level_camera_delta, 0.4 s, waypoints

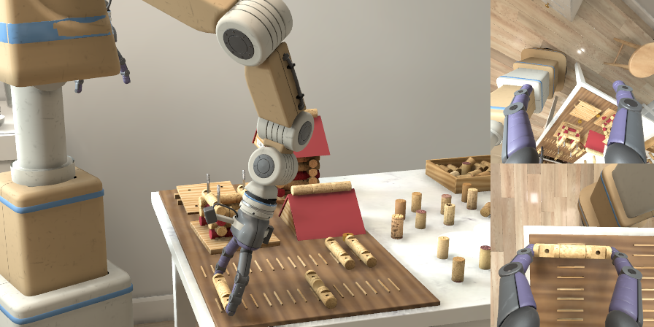R -42 620 1301, -36 93 -8, -21 0 98, 113, tips 0 -65 147, 0 65 147. L -357 388 2001, 0 100 0, 68 0 73, 126, tips 0 75 146, 0 -74 147. Base. Camera 658, 0 29 96, 100 1 0

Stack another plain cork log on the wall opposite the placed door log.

R500460560499530501485t500536500i500444495 L500500500 B500500500
